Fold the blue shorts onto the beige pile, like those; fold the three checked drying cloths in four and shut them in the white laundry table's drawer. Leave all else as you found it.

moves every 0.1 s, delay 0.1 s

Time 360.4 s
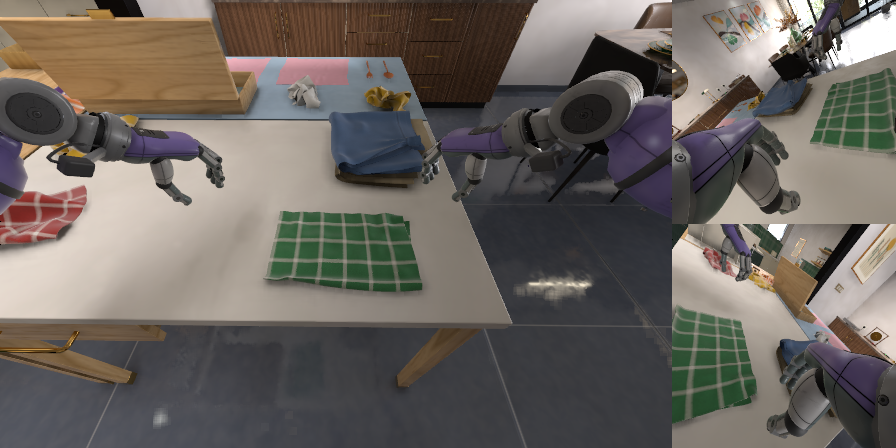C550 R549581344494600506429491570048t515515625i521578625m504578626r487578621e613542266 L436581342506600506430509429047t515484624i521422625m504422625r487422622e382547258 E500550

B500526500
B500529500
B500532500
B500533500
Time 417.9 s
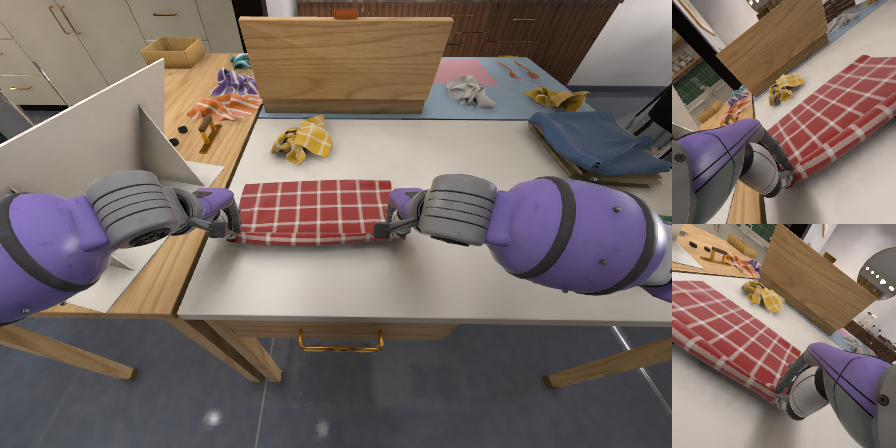C550 R527601330499600506495494600000t516544622i522557625m504554624r488552622e600554276 L447600330500600506495506400000t515457622i521444625m504445623r488448622e385555258 E500550

R500512483496500500500 L500512484496500500500
R500509487496500499500 L500509488496500500500
R500506491497500499500e501499500 L500506491497500500500e498497499
L500503495
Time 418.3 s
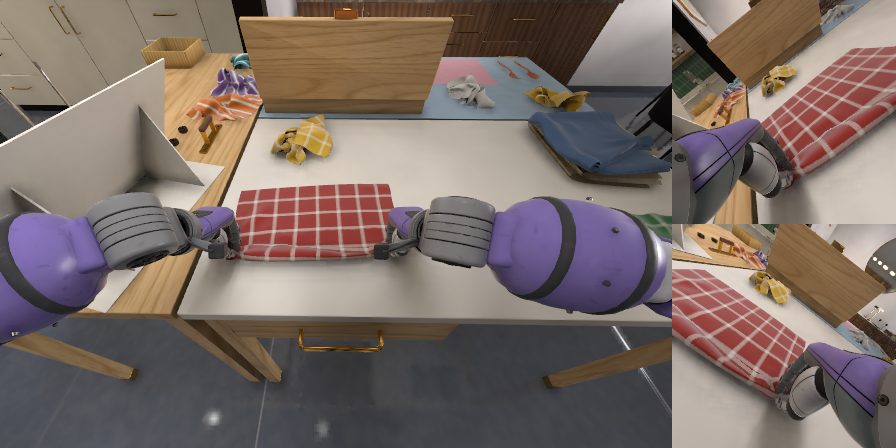C549 R527605324500600501495499600000t516544622i522557625m504554624r488552622e601557274 L447605323500600501495501400000t515457622i521444625m504445623r488448622e383556255 E500550

R500501499
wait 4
Lt501491497
R500500499t500505498i499493498m500499500r500501500 L500500499t501493498i500507498m501501500
Rt499496501i499499500m500503501r500505500 Lt501494498
R500500499t499491502i499502500m500506501r500508500 Lt501497499i500504498m500500501r500498500
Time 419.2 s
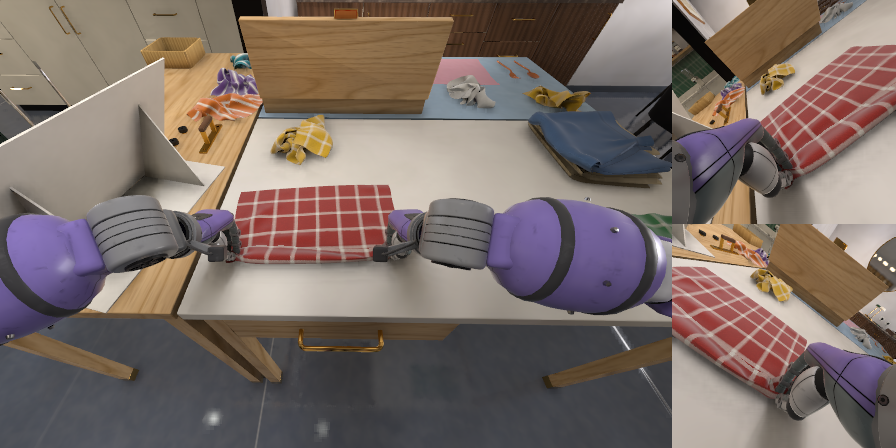C550 R527606323500600500495500600000t516544622i522557625m504554624r488552622e601556274 L447605322500600500495500400000t515457622i521443625m504445624r488448622e383555255 E500550

R500500499t499490502i500503500m500506501 L500500499500499500500t500504501i500500499m500497501r500494500
Rt500489502i500506500m500506501r500507500 Lt499511502i500495500m500494501r500492500
R500499498t500495501i500503500m500503500r500503500 L500499498500499500500t499510502i500496501m500496501
Rt500495500i500505500m500505500r500505500 Lt500511502i500492501m500493501r500492500
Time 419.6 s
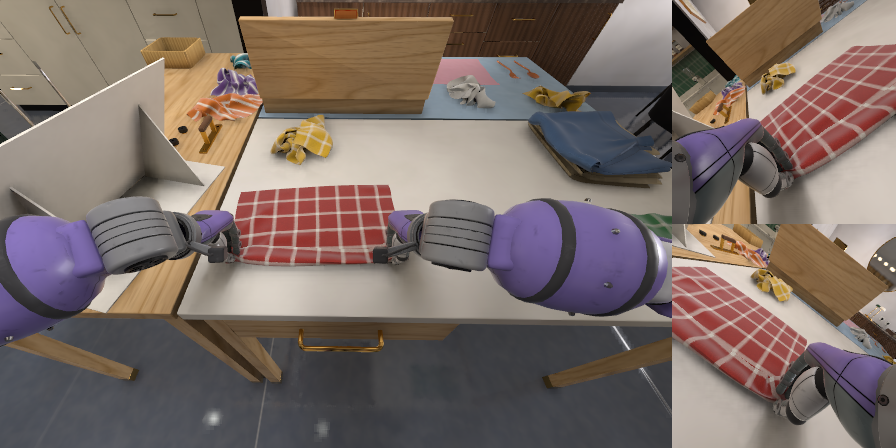C550 R527606322500600500495500600013t515533624i521560625m504561625r488561621e601556274 L447605322500600500496500400007t515463624i521441625m504440625r488441622e383555255 E500550

R500498499t500498500i500502500m500502500r500502500 L500498499500499500500t500504500i500497500m500498500r500496500
R500496499t500495500i500506500m500505500r500506500 L500496499t500506500i500494500m500494500r500493500
R500493498t500497500i500503500m500502500r500503500 L500493498500499500500t500501500i500499500m500499500r500499500
R500490498t500494500i500506500m500506500r500506500 L499490498t500506500i500494500m500494500r500494500
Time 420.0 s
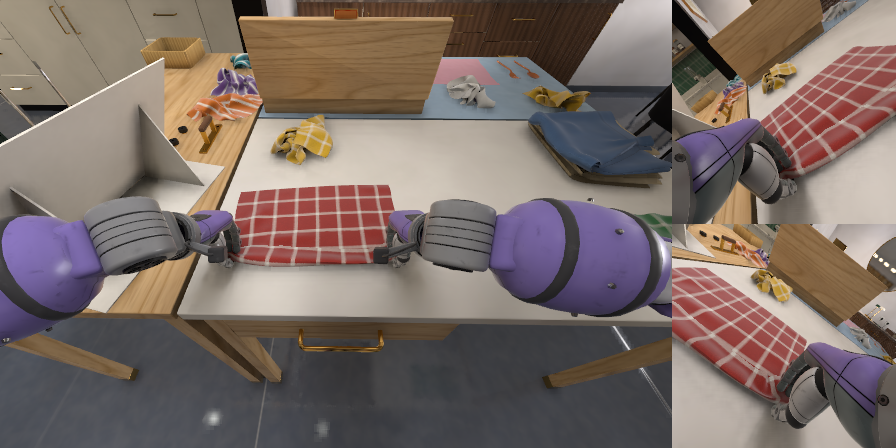C550 R527605322500600500495500600019t515530624i521564625m504564625r488565621e601556274 L447604321500600500497500400019t515470624i521436625m504437625r487436622e383554255 E500550

R500488498t500498500i500502500m500502500r500502500 L500488498500498500500t500502500i500498500m500498500r500498500
R499488499t500494500i500506500m500506500r500506500 L501488498t500507500i500493500m500493500r500493500
R499490500t500498500i500502500m500502500r500502500 L501490500500498500500t500502500i500498500m500498500r500499500
R498494505t500493500i500506500m500506500r500506500 L502494504500498501500t500507500i500494500m500493500r500494500
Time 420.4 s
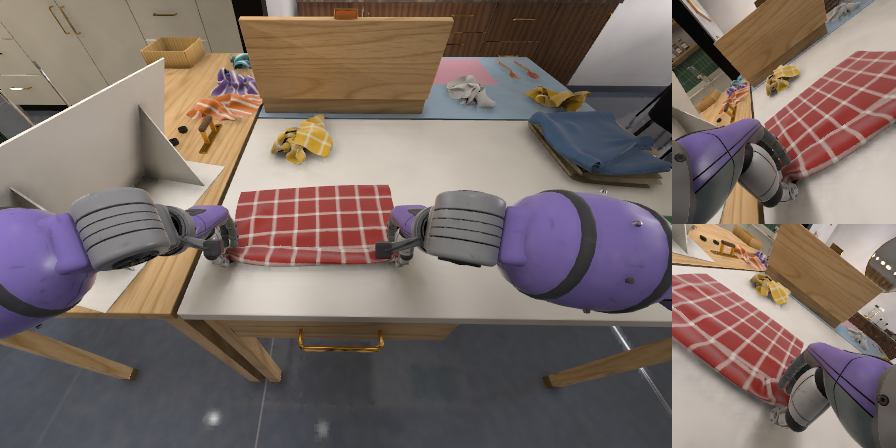C549 R527600321500600500495500600029t515525624i521569625m504569625r488570621e602554275 L447600321500600500499500400028t515474624i521432625m504432625r487431622e383553255 E500550

R497498510t500495500 L504498508500497500500i500496500
R495500517m500504500 L504501514500497500500i500496500
R494500523501500500500 L505501518m500499500
R493501525501501501500t500497500i500503500m500503500r500503500e490498511 L505501520501498500500t500503500i500497500m500497500r500497500
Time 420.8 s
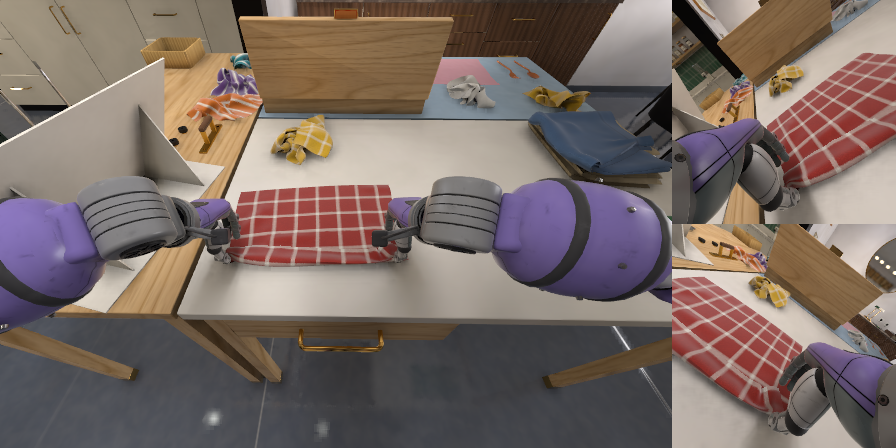C549 R526599326500600500495500600041t515519624i521575625m504575625r487575622e599554278 L449599325500600500503500400041t515481624i521425625m504425625r487425622e386556260 E500550

R494502525 L505501520
R494502524501501500500 L505502519501498500500
R494501525 L506502519
R495501522 L505502517501499500500
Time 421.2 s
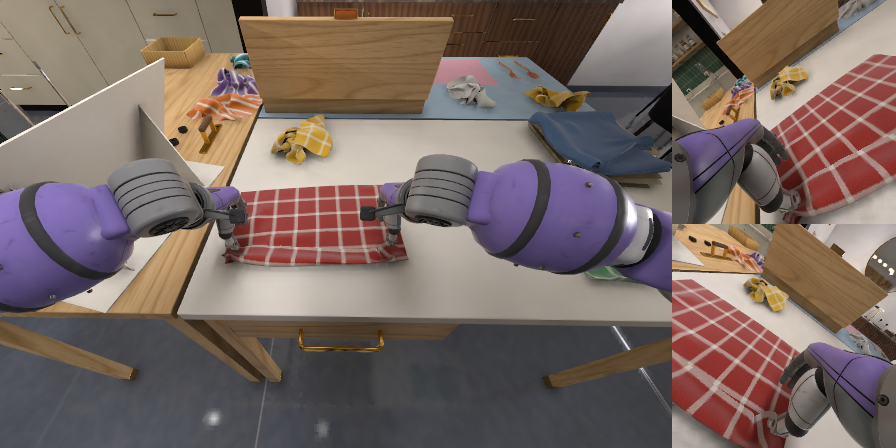C549 R523599335500600501496499600046t515516624i521577625m504577625r487578622e595554282 L451599332500600501505501400046t514483624i521423625m504422625r487423622e389558264 E500550

R496501519t500499500i500501500m500501500r500501500 L504501515501499500500t501502500i500498500m500499500r500498500
R496501514501500500500 L503501511
R497501510m500501500 L502501508
R499501505 L501501504t500501500
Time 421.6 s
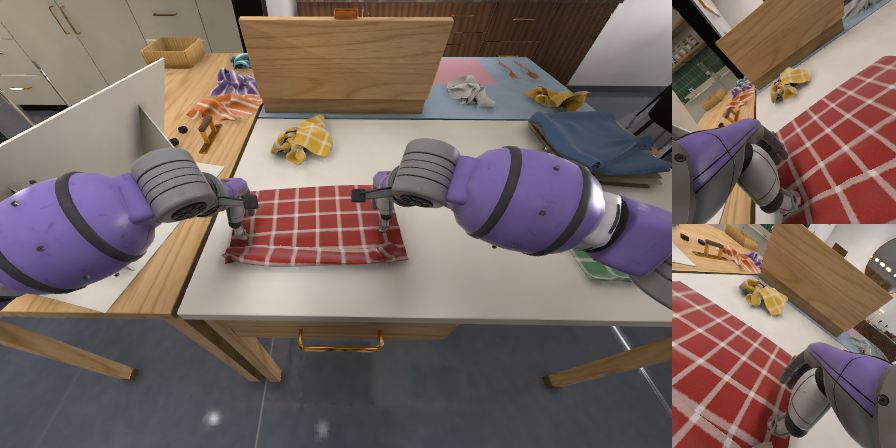C550 R521600343500600501496499600047t514516624i521578625m504578625r487579621e591554285 L452600338500600502507502400048t515485624i521422625m504422625r487421622e393560268 E500550

hold
L500500500
L500500500500499500500
hold
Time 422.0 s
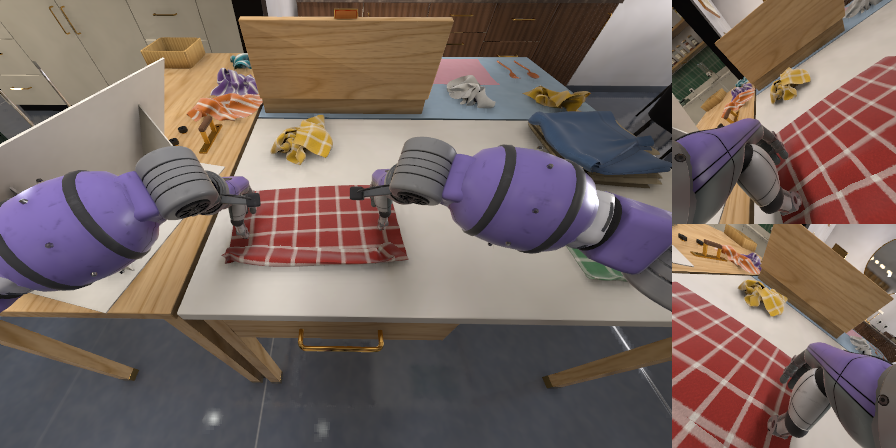C549 R521600345500600502496498600048t514515624i521578625m504578625r487579621e590555285 L453600339500600502507502400049t515485624i521421625m504421625r487421622e393560269 E500550

hold
R500501501 L500501501e499497501
R500502501 L500502503
R499504502 L500504504
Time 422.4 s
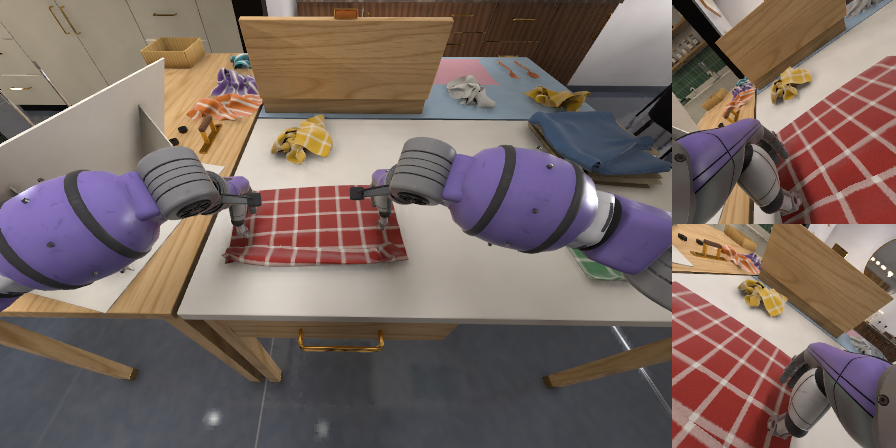C549 R521600345500600502496498600048t514515624i521578625m504578625r487579621e590555285 L453600340500600502507502400049t515485624i521421625m504421625r487421622e394560269 E500550

R500506502t501501500r500499500 L500506504t500499500r500502500
R500509501t501505500i500498500m500499500 L500508504t500495500i500503500m500502500
R500510501t500501500i500499500 L500510504t500498500i500502500
R500510500t500504500i500498500m500498500 L500510501t500495500i500503500
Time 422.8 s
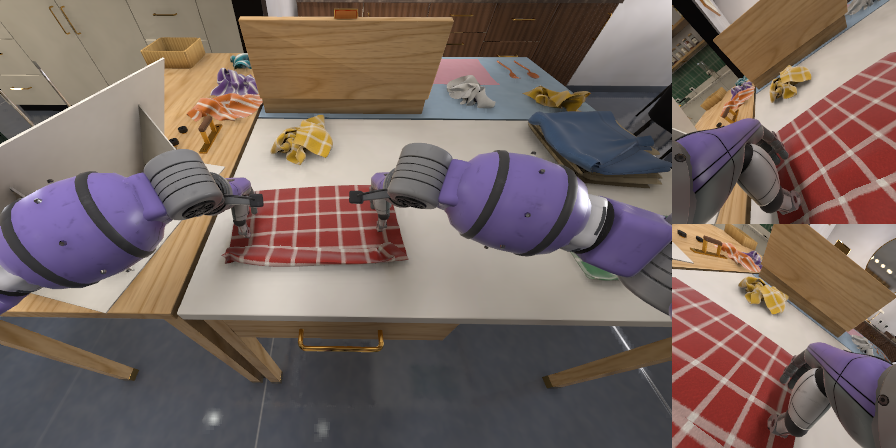C550 R521603345500600502496498600045t515518624i521577625m504578625r487578622e590556285 L453603341500600502507502400046t515483624i521422625m504422625r487422622e394560269 E500550

R500510498t500498500i500500501m500499500 L500510499t500501500i499500500
R500509497 L500509498
R500508497t500498500e501500499 L500508497i500499500
R500506499i500500499 L500506498
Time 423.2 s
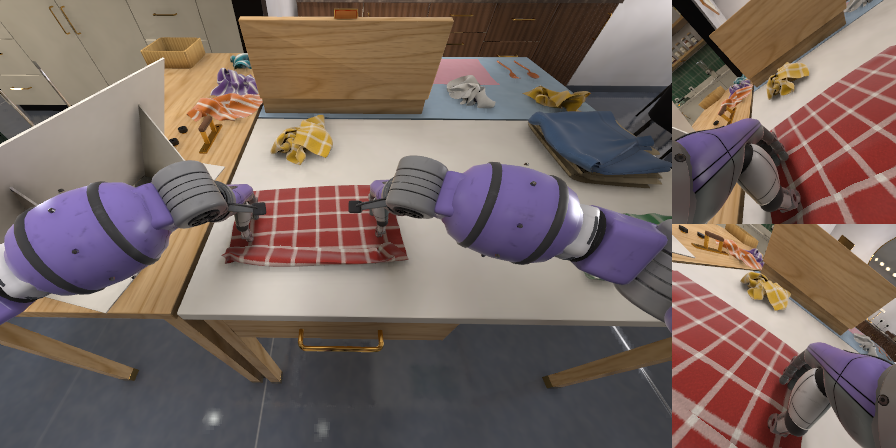C549 R521607344500600502496498600045t515517624i521577626m504577625r487578622e590558284 L453607341500600502507502400045t515483624i521423625m504423625r487422622e395562269 E500550

R500504500i500498499r500497500 L500505499r500502500
R501504499t500505500i500495499m500499500r500492500 L500504499t500495500i500503500m500502500r500506500
R501504498t500502500i500498500m500498500r500498500 L500504498t501490499i500506499m500503499
R501504498t500502500m500499500r500496500 Lt501484498i500509499m500505499
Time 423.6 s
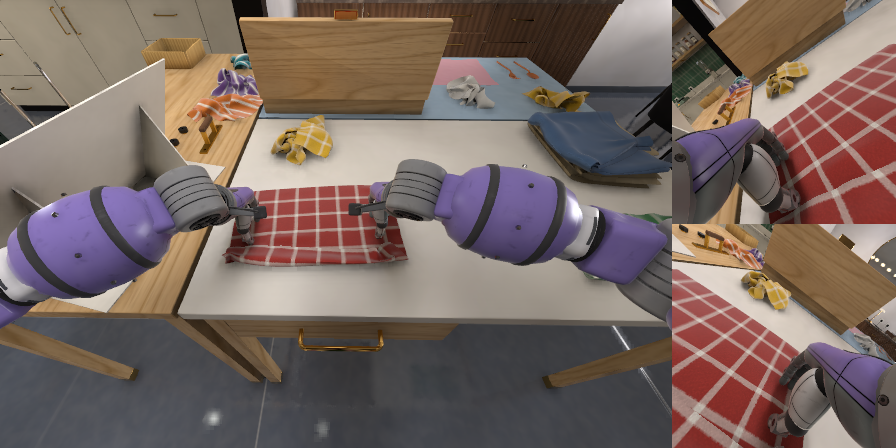C549 R521608344500600502496498600042t515518624i521574625m504576625r487573622e590557284 L453608341500600502507502400043t515482624i521424625m504424625r487426622e395563268 E500550

R500504498t500507499i500497500m500497500r500497500 L499504498t501483497i500509499m500505499r500503500
R500504498t500503500i500497500m500496500r500498500 L499503498t501486497i500508499m500505499r500504500
R500504498t500503500i500498500m500499500r500497500 L500502498t501490498i500507499m500506500r500505500
R501504498t501509499i500495499m500497499r500497500 L501502498m500505500r500505500
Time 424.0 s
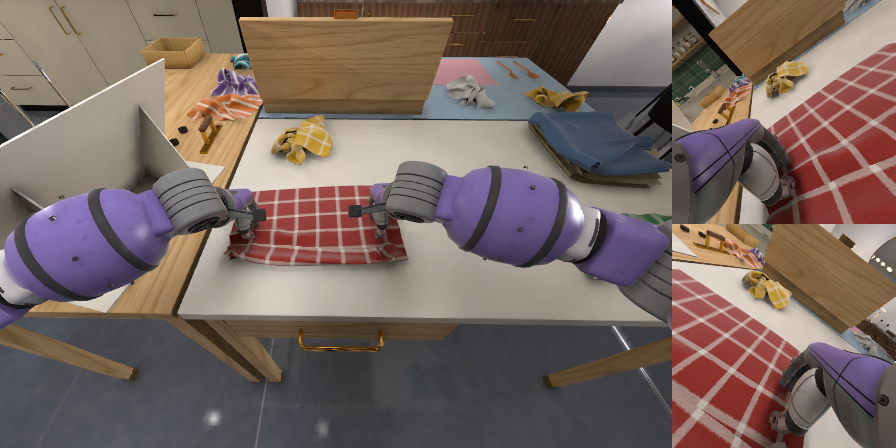C549 R521608343500600502496498600036t515521624i521571625m504573625r487571622e590558284 L453608340500600502508502400017t516465621i521434624m504430624r487431622e394563268 E500550

R501504497t501516497i500492498m500496499 L501502498i500504500m500505500r500505500
Rt501516497i500492498m500495499 L500502497i500503500m500504500r500505500
R500503498501500500500t501512497i500494499m500495499r500498500 L500502497
R500502498t501507499i500495500m500495500r500496500 L500502497t499500501i500502500m500502500r500503500
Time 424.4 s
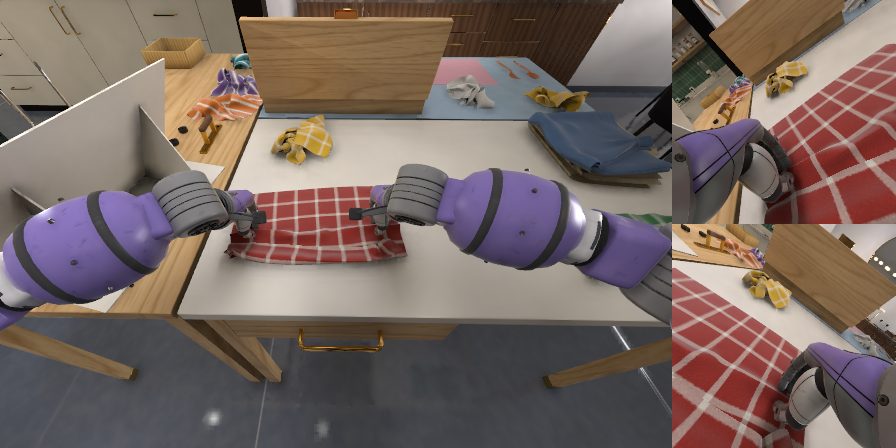C549 R521608343500600502496498600016t516536621i521564623m504569624r488568622e591558283 L453608339500600502507502400008t517461621i521439624m504436624r487437622e394563267 E500550

R500502497i500496500 L500502497t499499500i500502500m500502500r500502500
R500502497t500503500i500496500m500496500r500496500 L500502497t500497500i500503500m500502500r500502500
R500502497t500504499i500496499m500496500r500496500 L500502497500500500500t500495499i500504499m500503500r500502500
R500502497t500504499i500496499m500496500r500496500 L500502497t501494499i499505499m500503500r500502500
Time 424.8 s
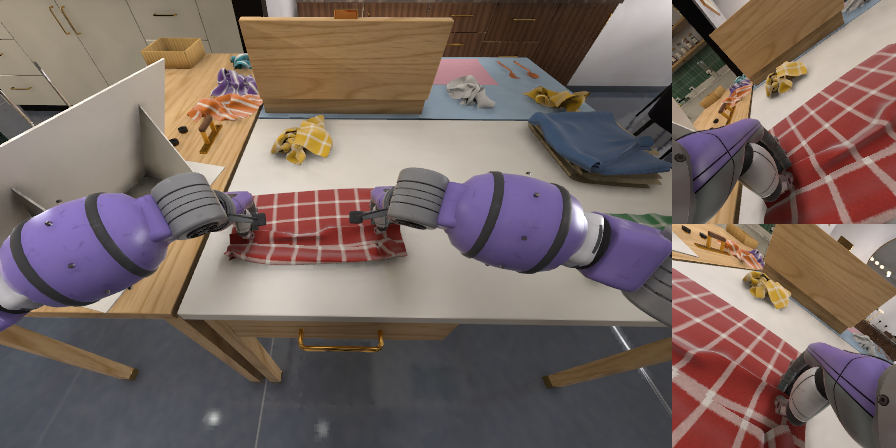C549 R521608342500600503496497600006t517541621i521559623m504564624r488563622e591558283 L453608338500600502507502400004t516459621i521441624m504438624r487440622e394563267 E500550

R500502497t500504499m500497500r500496500 L500502497t500494498m500503500r500503500
R500501497i500497500m500498500 L500502497i500505499m500503500
R500501497t500504499m500498500r500498500 Lt500494498i500506499m500503500r500503500
R500502497i500496499m500498500r500498500 L500502497m500503499
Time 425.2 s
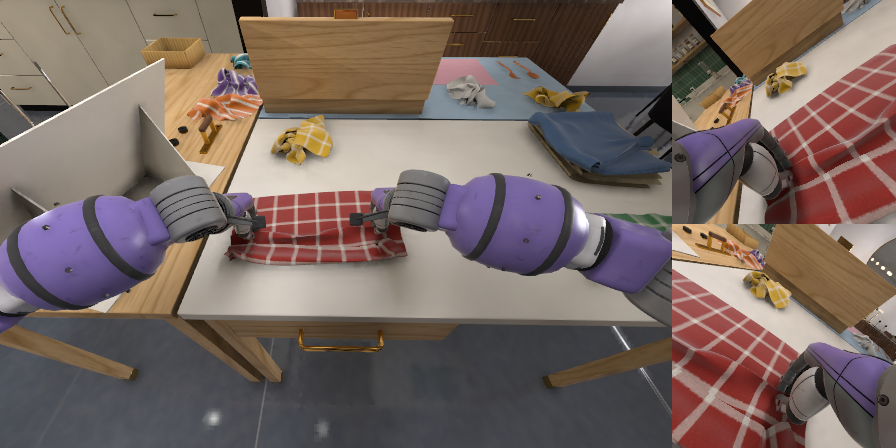C549 R521608341500600503496497600001t516543620i521557623m504561623r488559622e591558283 L453608337500600503507503400001t516457621i521442624m504441624r487442622e393563266 E500550

R500502497t500505499i500496499m500497500 L500502497t500493498i500506498m500503499
R500502497i500495499r500498500 L500503497i500507498r500502500
R500502497m500498500 L500503497m500502500
R500502497t500506498i499494499m500498500r500498500 Lt501493498m500503500
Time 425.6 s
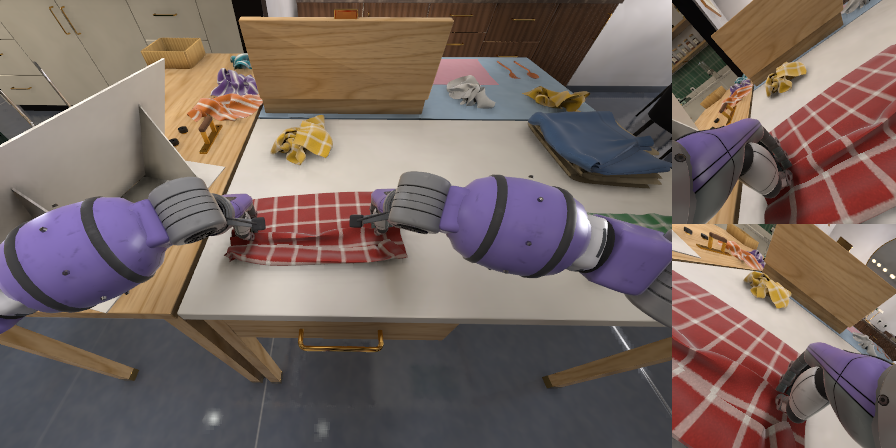C549 R521608340500600503496497600000t516543621i521557624m504558624r488557622e592558282 L453608336500600503508503400000t516456621i521442625m504443624r487445622e393563266 E500550

Ri499493498m500498500r500498500 L500503497
R500502498t500507498m500498500 Lt501492497i499508497m500503499r500501500
Rm500498500r500498500 L500502498i499509497m500503499
Rt501508497i500493498m500497499 Lt501492497r500501500
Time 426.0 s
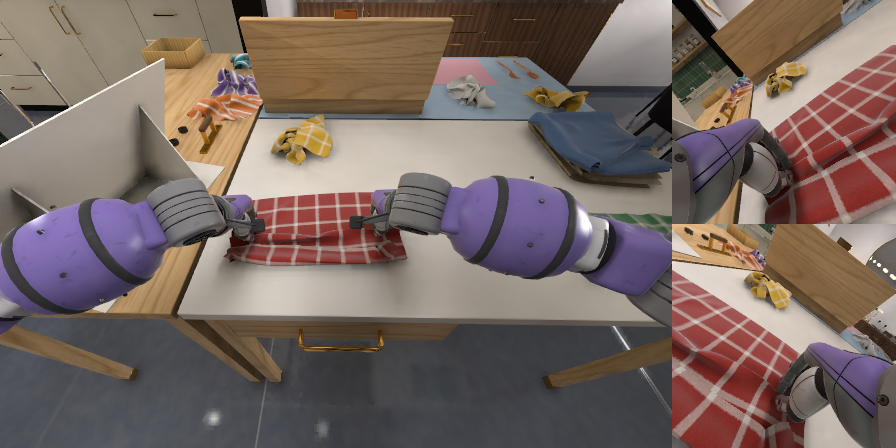C549 R521608339500600503496497600000t516543622i521556624m504557624r488555622e592559282 L453608336500600503507503400000t516456622i521442625m504443624r487446622e393563265 E500550

Rt501508497i500492498 Lr500501500
Rr500499500 Lm500503499
R500502499t501509497r500499500 Lt501491497
Ri499492497m500498499
Rr500499500 Lr500501500
Ri499491497m500497499 Li500510497m500504499
hold
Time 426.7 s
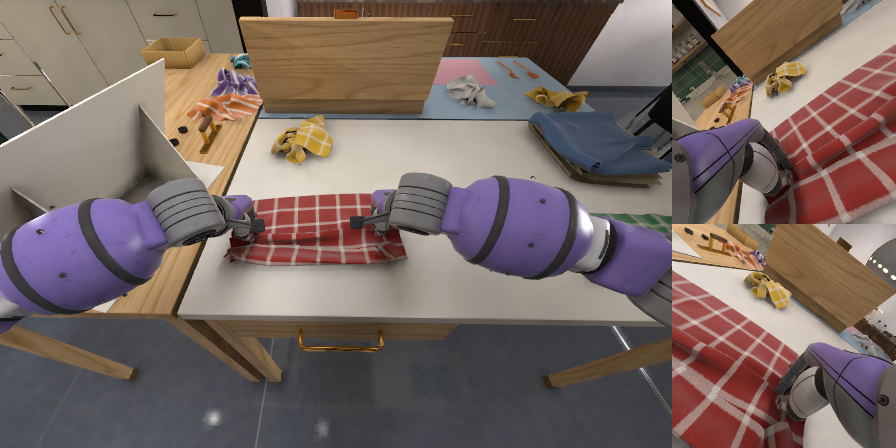C549 R521608339500600503496497600000t516543622i521556625m504555624r488553622e592559282 L453608335500600503507503400000t516456622i521442625m504444625r487447622e393563265 E500550

Rt501510496 Lt501491496
Rr500499500 L500502500t501490496m501504498r500501500
R500502500 Li499510497
R500499500 L500499500
R500495500 L500495500
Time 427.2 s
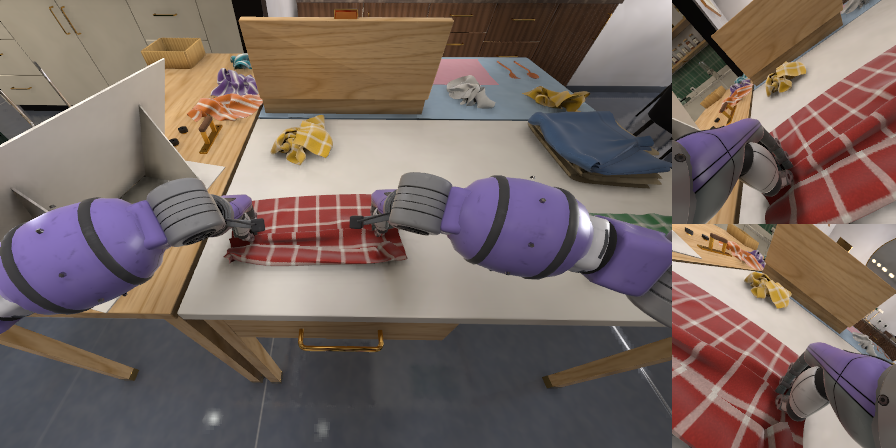C549 R521608339500600503496497600000t516543622i521556625m504554623r488552622e592558282 L453608335500600503508503400000t516457622i522443625m504445625r487449622e393563265 E500550

R500489500 L500489500t501489496
R501483500 L500483500m500503499
R501479500 L500479501r500501500
R500476501501500500500 L500476502501501501500i499510496e498489506
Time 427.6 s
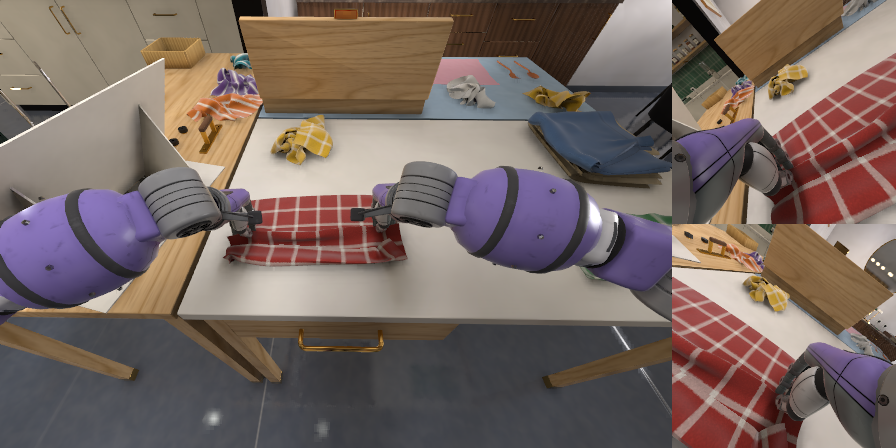C550 R521603339500600503496497600000t515543622i521556625m504554623r488551622e592557282 L453603335500600503508503400000t516457623i522444626m504446624r487449622e392561266 E500550

R499475503 L501475504t501488495e499488508
R499475504501501500500 L500475506501501500500
R499475506502501500500e500487506 L501475508502501500500
R500476507503501500500 L500476509502501500500
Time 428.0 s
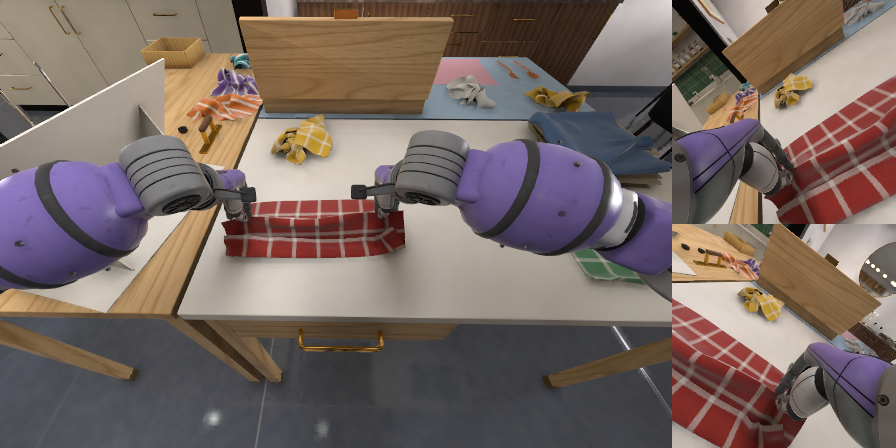C550 R521593340500600504497496600000t515543622i521556625m504554623r488551622e592553284 L453593337500600504506504400000t516457623i522444625m504446625r487450622e392557269 E500550

R500477508 L500476510503502500500
R500477508502501500500 L500477511503502500500
R500477509503501500500 L500477511503501500500
R500476509503500500500 L501477511502501500500
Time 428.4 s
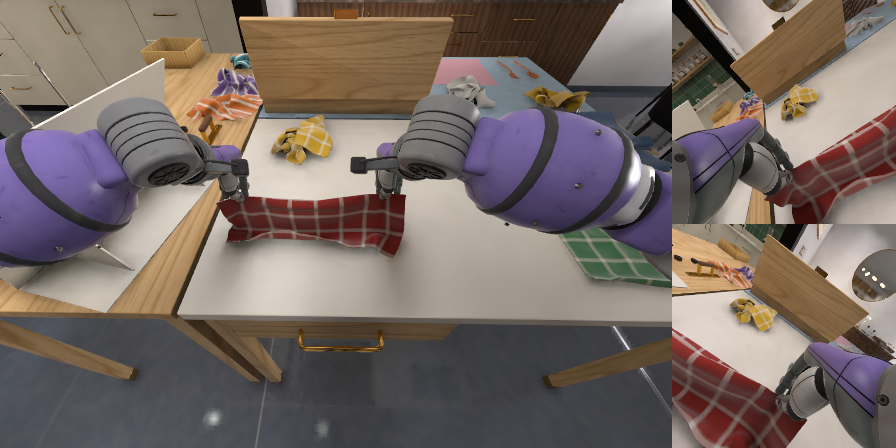C550 R521583344500600508498492600000t515543622i521556625m504554623r488551622e592548287 L453583342500600508504508400000t516457623i522444625m504446625r487450622e393554271 E500550

R500478509503500500500 L500478511503501500500
R500478510503501500500 L500478512503501500500
R500479511503501500500 L500479513503502500500
R500478511504501500500e497488505 L500478514504502500500
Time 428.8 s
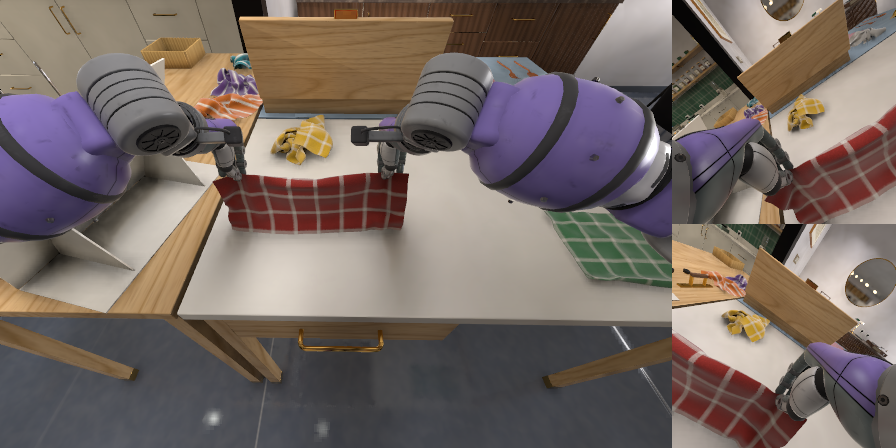C549 R521573348500599512499488599000t515543622i521556625m504554623r488551622e591545289 L453573347500599512502512401000t516457623i522444625m504446625r487450622e394551275 E500550

R500482510e498489504 L500482513
R500484509503500500500 L500484511503501500500
R500488508 L500489508
R500491506502500500500 L500491506502500500500
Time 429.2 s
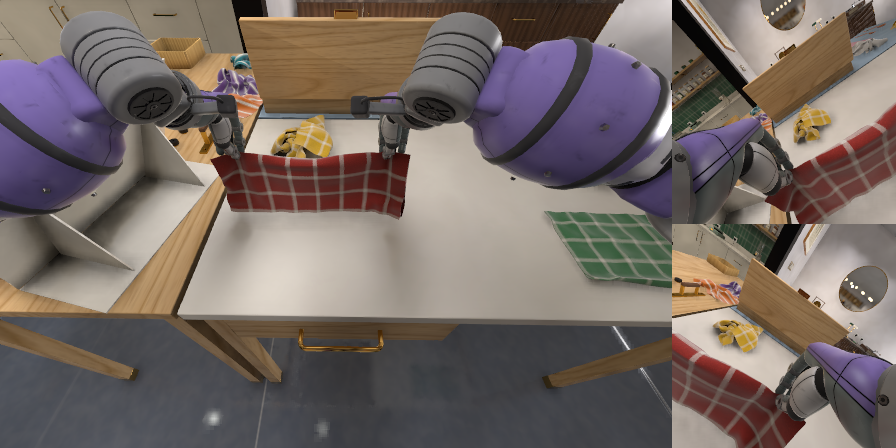C550 R521566352500599516500484599000t515543622i521556625m504554623r488551622e589541290 L453566352500599516500516401000t516457622i522444625m504446625r487450622e396549278 E500550

L500495504
R500499501
hold
hold
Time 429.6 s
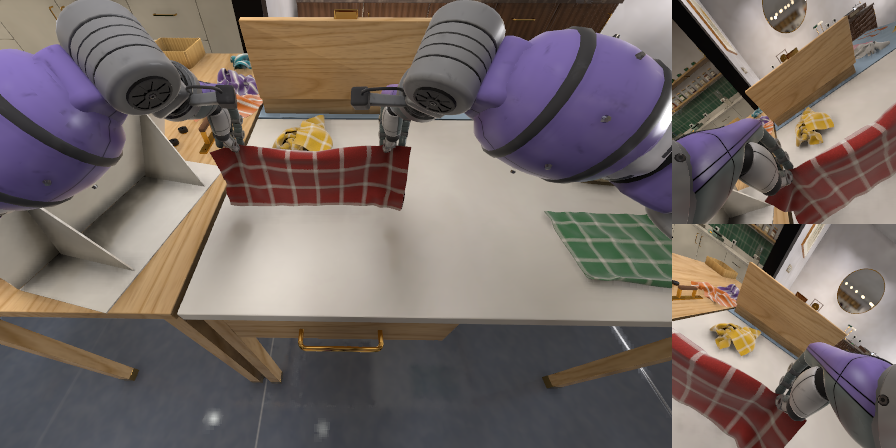C550 R521565353500598518500482598000t515543622i521556625m504554623r488551622e589540291 L453564353500599517500517401000t516457622i522444625m504446625r487450622e396548279 E500550

hold
hold
hold
hold
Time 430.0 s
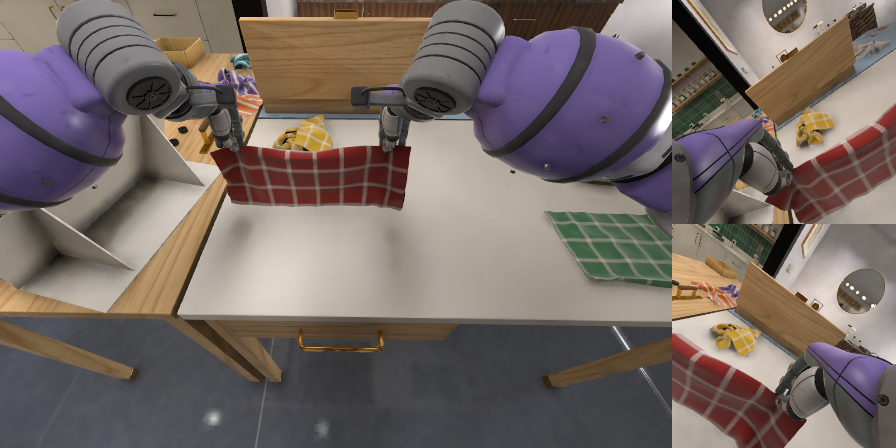C550 R521565353500598518500482598000t515543622i521556625m504554623r488551622e589540291 L453564353500598517500517402000t516457622i522444625m504446625r487450622e396548278 E500550

hold
hold
hold
hold
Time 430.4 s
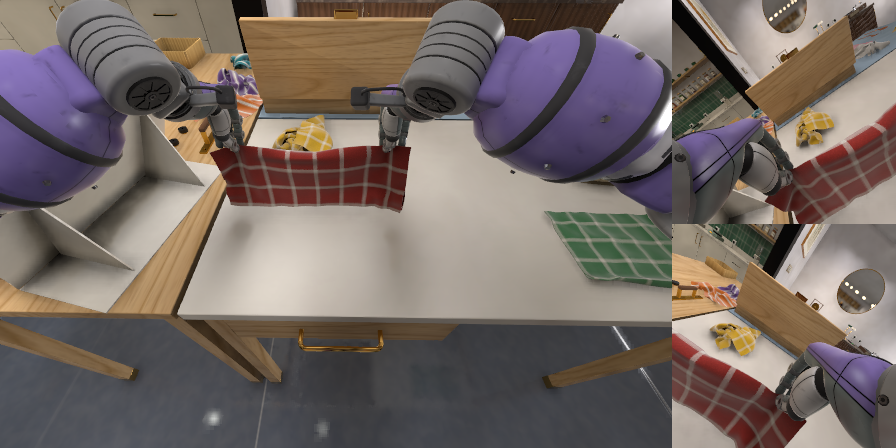C550 R521565353500598518500482598000t515543622i521556625m504554623r488551622e589540291 L453564353500598517500517402000t516457622i522444625m504446625r487450622e396548278 E500550

hold
hold
hold
R500501502 L500502502
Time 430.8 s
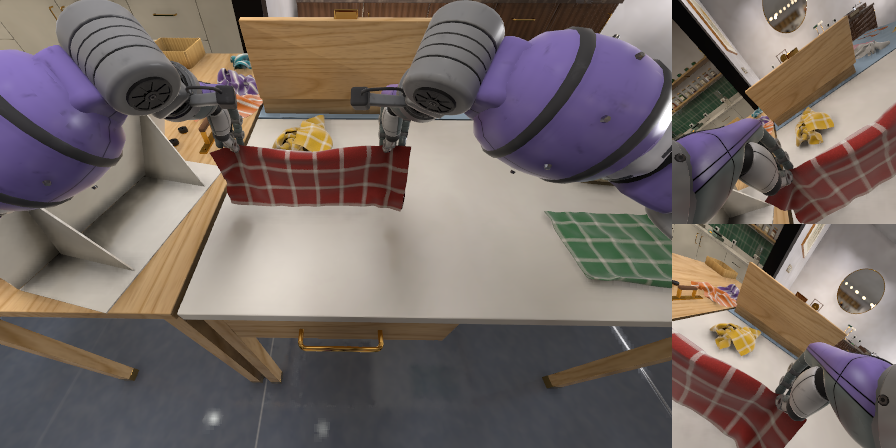C550 R521565353500598518500482598000t515543622i521556625m504554623r488551622e589540291 L453564353500598517501517402000t516457622i522444625m504446625r487450622e396548278 E500550

R500504505 L500504505
R500508508499500500500 L500508508499500500500
R500511508498500500500 L500511508498500500500
R500515502498500500500 L500515501498500500500
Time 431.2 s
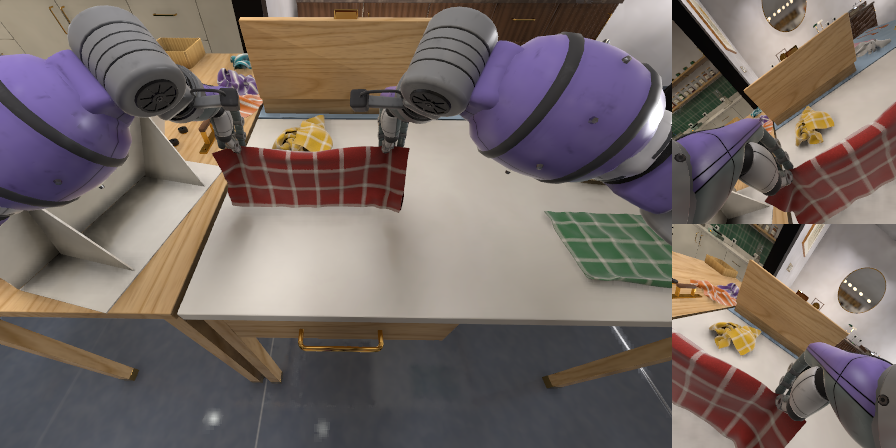C549 R521567356500599517500483599000t515543622i521556625m504554623r488551622e588541291 L453567355500599516501516401000t516457622i522444625m504446625r487450622e397549279 E500550

R500517494498500500500 L501517493498500500500e496503495
R500517488498500500500 L500517488498500500500
R500516485498500500500 L500515486498500500500
R500517485498500500500 L500516485498500500500
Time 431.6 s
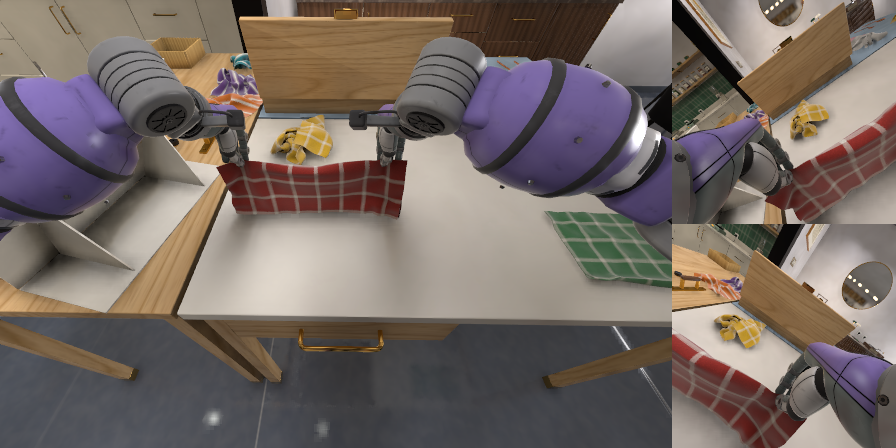C549 R521573353500599514500486599000t515543622i521556625m504554623r488551622e589544290 L453573352500599513500513401000t516457622i522444625m504446625r487450622e396550278 E500550

R500517485497500500500 L500516485497500500500
R500516486497500500500e504504496 L500516486497500500500
R500516485497500500500e504504496 L500517486497500500500
R500516485497500500500e503505496 L500517485497501500500
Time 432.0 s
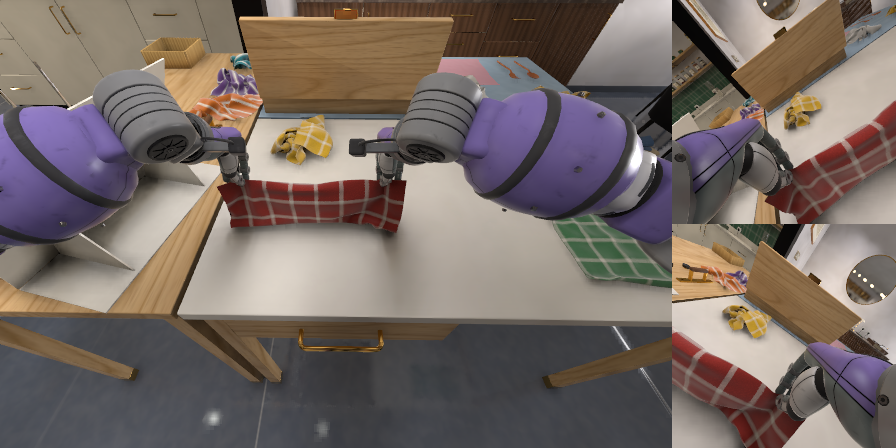C550 R521580347500599510500490599000t515543622i521556625m504554623r488551622e590547288 L453580346500600510501510400000t516457622i522444625m504446625r487450622e394552274 E500550

R500517484497500500500 L500516485497500500500
R500516485497500500500 L500515484497500500500
R500516485497500500500 L500515484497500500500
R500515485497500500500 L500516484497500500500
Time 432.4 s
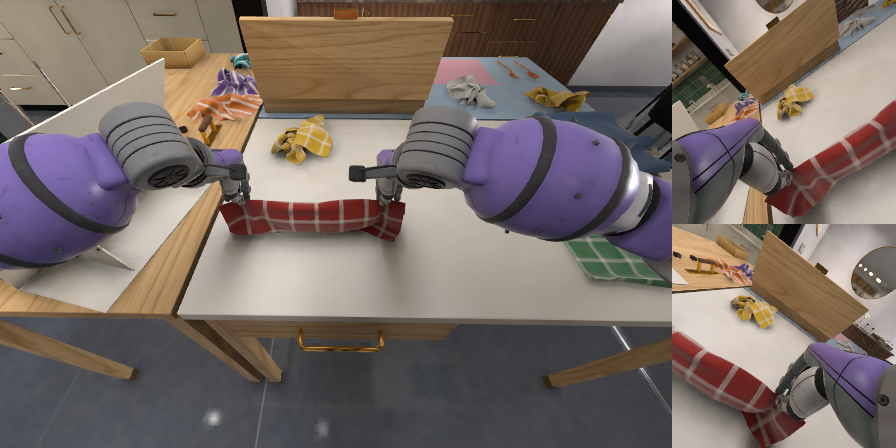C550 R521587340500600506500494600000t515543622i521556625m504554623r488551622e592549286 L453587340500600506500506400000t516457622i522444625m504446625r487450622e392554271 E500550

R500515485497500500500 L500515485497500500500
R500515484496500500500 L500515485497500500500
R500515484496500500500 L500515485496500500500
R500515484496500500500 L500515484496500500500
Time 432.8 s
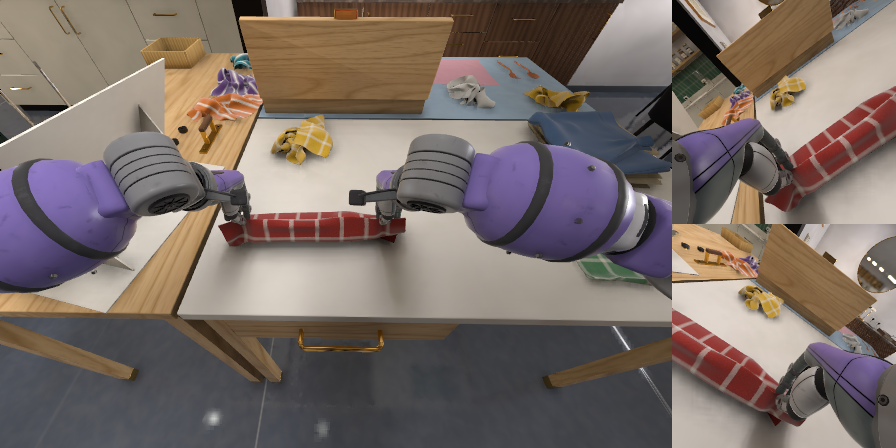C550 R521593333500600501500499600000t515543622i521556625m504554623r488551622e593553284 L453593333500600502500502400000t516457622i522444625m504446625r487450622e390556267 E500550

R499515484497500500500 L500515484496500500500
R500515484496500500500 L500515484496500500500
R500514485496500500500e502503497 L500514484496500500500
R500514484495500500500 L500514484496500500500
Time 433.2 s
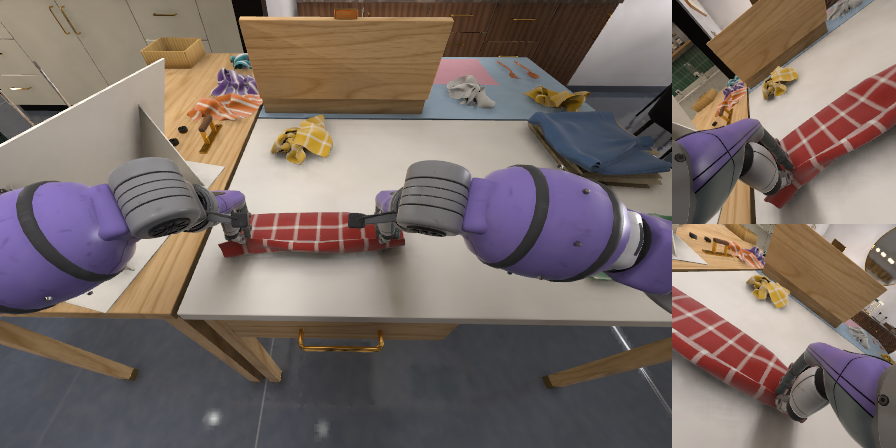C549 R521599327500600496500504600000t515543622i521556625m504554623r488551622e594556282 L453599326500600496500496400000t516456622i522444625m504446625r487450622e389558264 E500550

R500513484495500500500 L500513484495500500500e496499495
R500512485495500500500 L500512485495500500500
R500510487496500500500 L500509487495500500500
R500507490496500500500 L500507490496500500500
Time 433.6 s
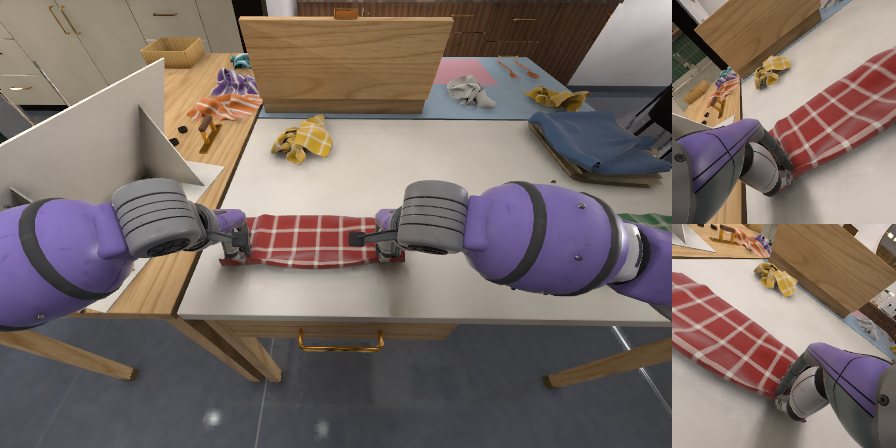C549 R521604320500599490500510599000t515543622i521556625m504554623r488551622e595557280 L453604320500599490500490401000t516456622i522444625m504446625r487450622e388558262 E500550

R500505493497500500500 L500505493497500500500
R500502497
L500501499
hold
